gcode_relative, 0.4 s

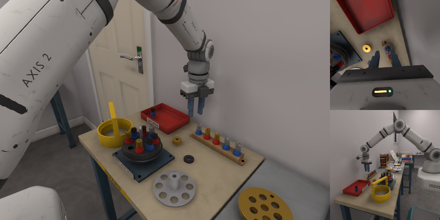R 645 254 910, 0 1 -100, 99 -14 0, 31. Base. Camera 227 -193 1243, 47 74 -47, 84 -54 -1

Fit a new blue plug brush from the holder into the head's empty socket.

G91 G1 X4.8 Y-14.6 Z-51.9 A0.1 B0.1 C-0.2 S30.6
